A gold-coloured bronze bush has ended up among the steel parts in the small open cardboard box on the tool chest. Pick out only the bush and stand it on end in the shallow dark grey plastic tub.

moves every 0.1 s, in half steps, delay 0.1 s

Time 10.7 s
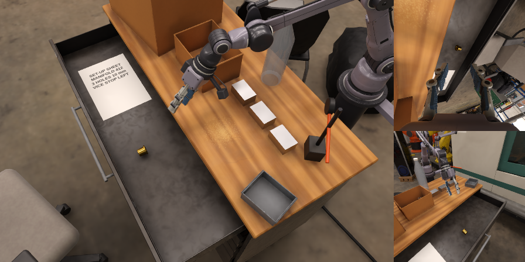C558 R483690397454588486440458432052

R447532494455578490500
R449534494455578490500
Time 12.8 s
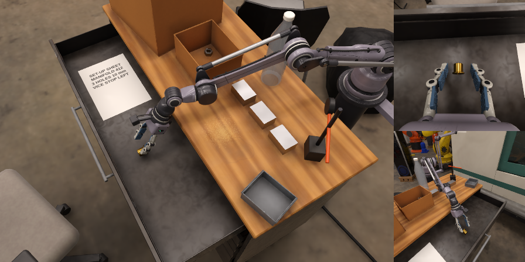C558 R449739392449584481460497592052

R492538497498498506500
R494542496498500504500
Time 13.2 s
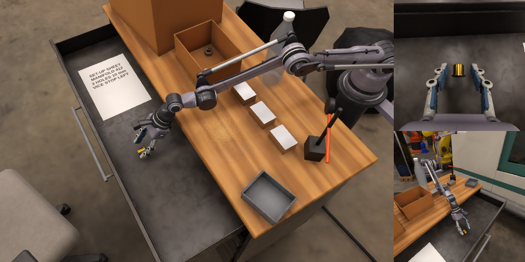C558 R448746392446582480460496592052

R500520500
R500510500
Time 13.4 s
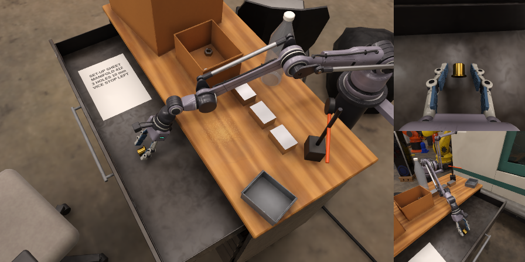C558 R448749392446582480460497592052

hold
hold
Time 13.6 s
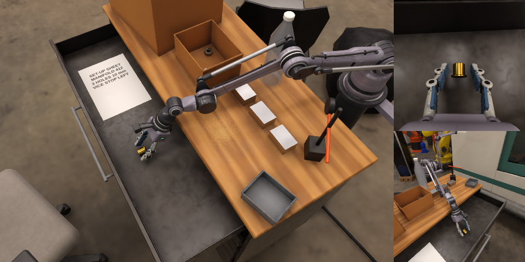C558 R448750392446582480460497592052

R500500500500500500479
hold
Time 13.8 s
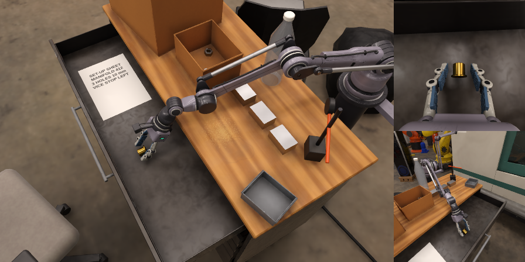C558 R448750392447582480460497592052

hold
hold
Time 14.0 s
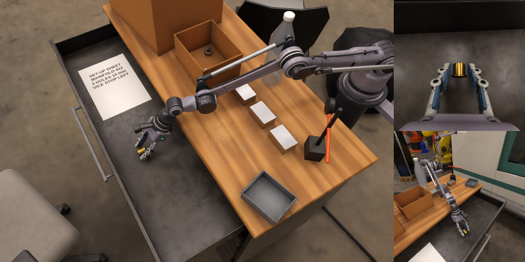C558 R448750392446582480460497592033

R500496500
R500480500
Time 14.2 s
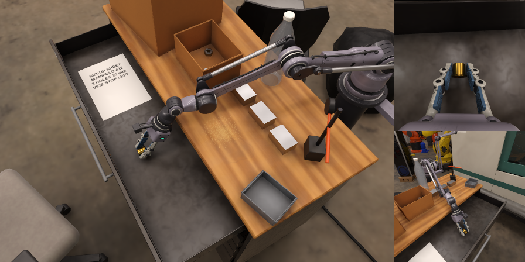C558 R448750392446582480460497592033

R500460500
R500444500
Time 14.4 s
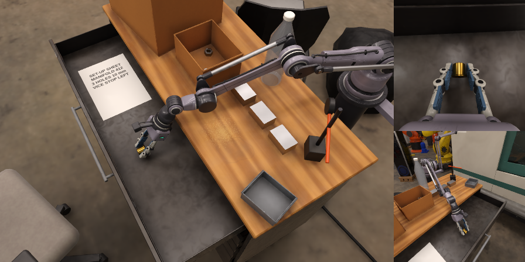C558 R448747392446582480460497592033

R500440500
R500460500
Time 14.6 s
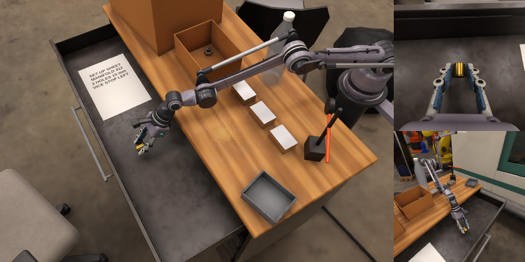C558 R448741392447582480460497592033

hold
hold
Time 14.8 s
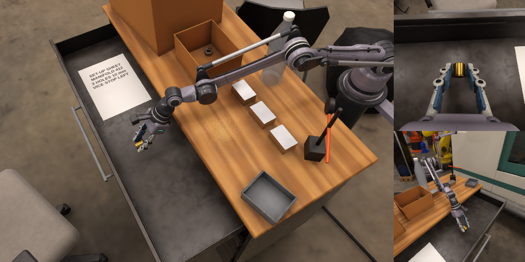C558 R448738392447582480460497592033

hold
R504470500
R508438499500498500500
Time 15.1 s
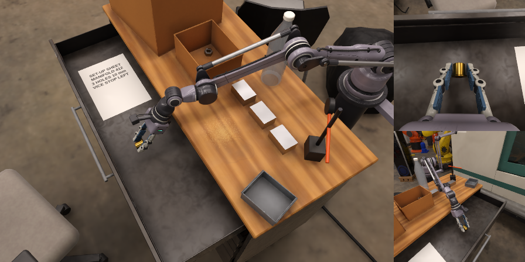C558 R448738392447582480460497592033

R520416500502492498500
R532410499504484496500
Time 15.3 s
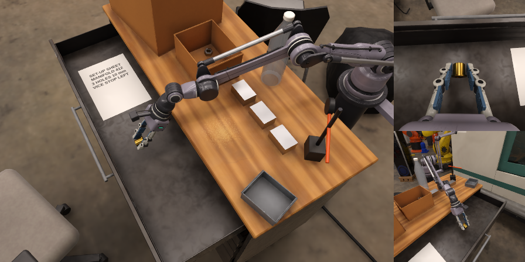C558 R449731392447582479459497591033

R538418499506474494500
R540434499507466491500
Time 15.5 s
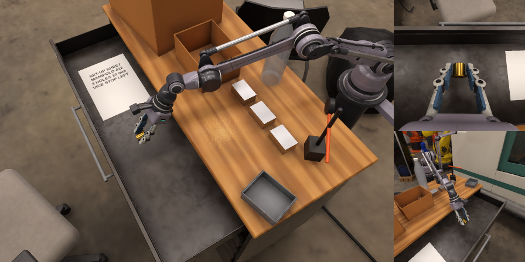C558 R452721392449583478454496589033

R542446499505464492500
R546452496504464494500
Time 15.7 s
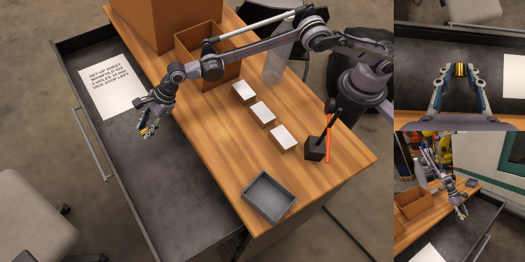C558 R457714391455585474443495582033

R548458496504464494500
R552462498504464494500
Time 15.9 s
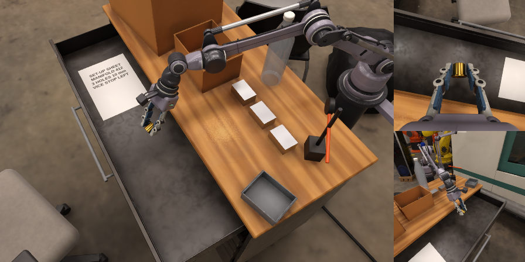C558 R462708391461587469433496574033

R554466498502464494500
R558468495500462494500
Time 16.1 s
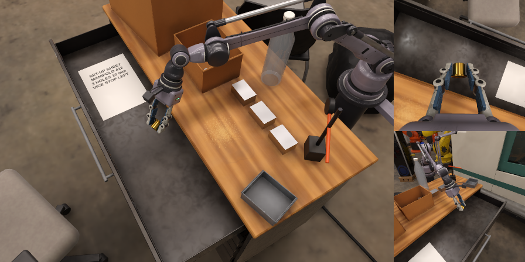C558 R467704391467588466423496564033

R560472497498462496500
R562478497496464496500
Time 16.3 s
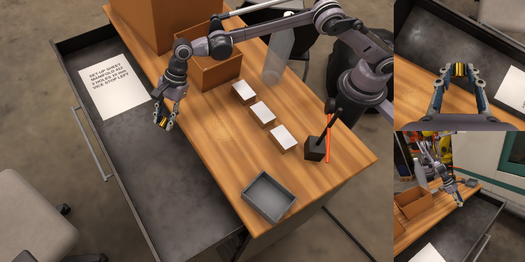C558 R473701390474589462415498552033

R564482497496464496500
R564486495496462498500
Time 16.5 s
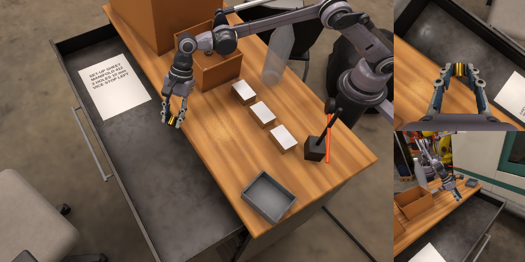C558 R480698390481588457408499540033

R564490495494462498500
R566494497492464499500
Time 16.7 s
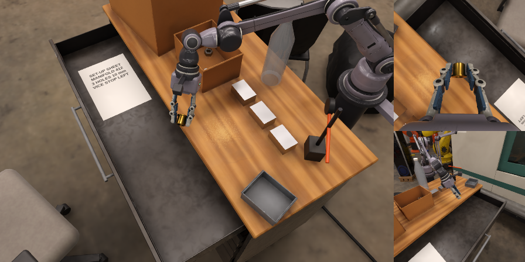C558 R487697389487588454404500527033

R566500497490464501500
R566508497490466501500
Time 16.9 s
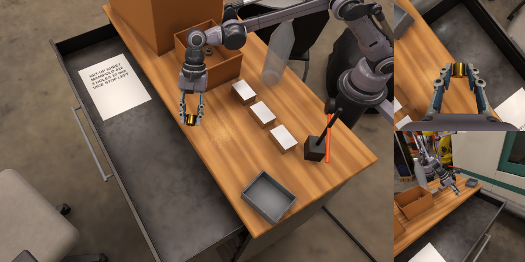C558 R495696389494586450401501513033

R572518496490470501500
R572528496492474501500
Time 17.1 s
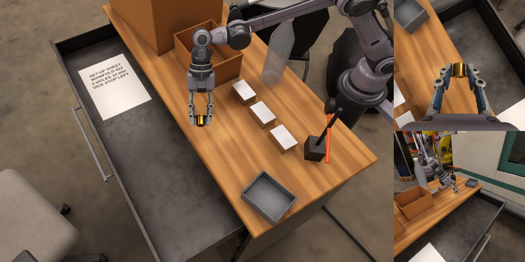C558 R502697388500584446400501500033

R562540497496482500500
R546548496498492498500
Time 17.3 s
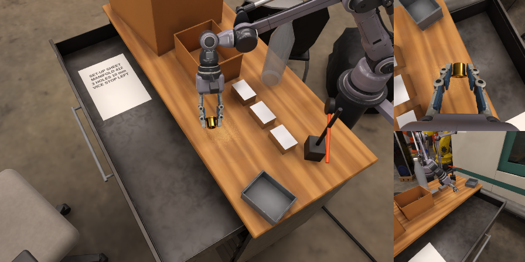C558 R510700388505583444400500490033

R528550498
R514546499
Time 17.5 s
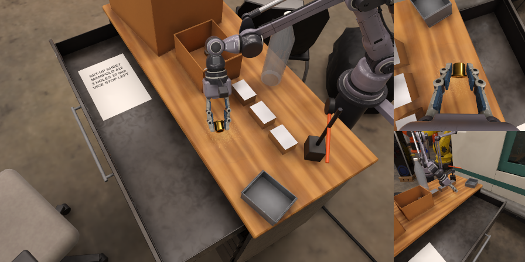C558 R515705388507582443401500487033

R506540500
R500534500
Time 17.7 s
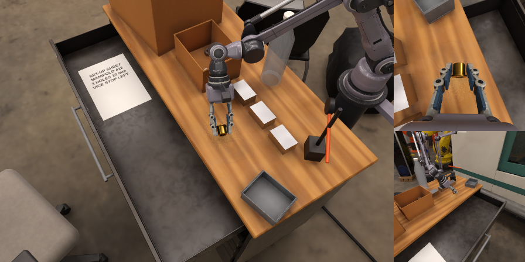C558 R517710387508582443401500487033

R498524502
R500516502
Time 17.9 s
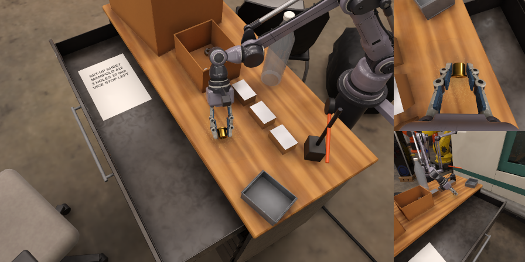C558 R517714387508582443401500487033

hold
R500502500
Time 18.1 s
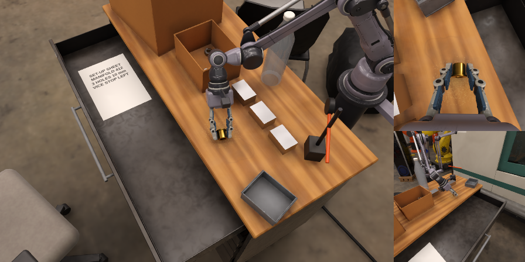C558 R517716388508582443401500487033

hold
hold
R500502500
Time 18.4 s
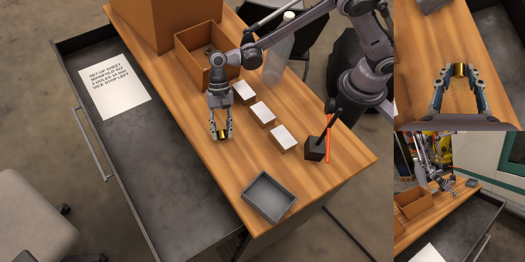C558 R517716388508582443401500487033

R500504500
R500504500
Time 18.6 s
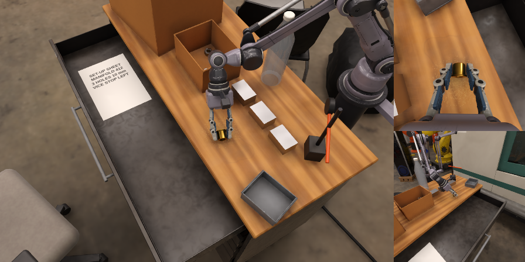C558 R517717387508582443401500487033

hold
hold
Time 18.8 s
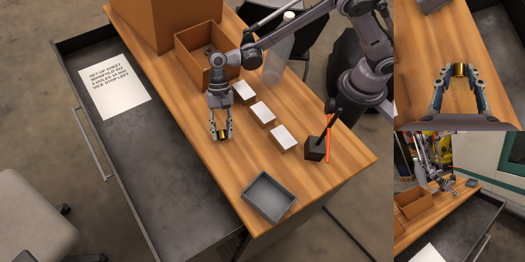C558 R517717387508582443401500487033

R500504500500500500519
hold
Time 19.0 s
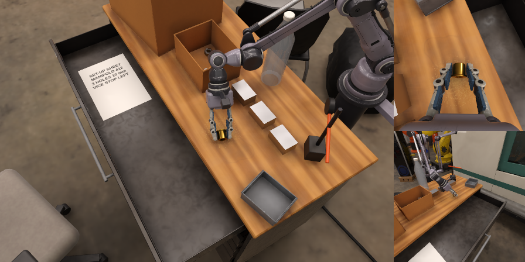C558 R517717387508582443401500487034

hold
hold
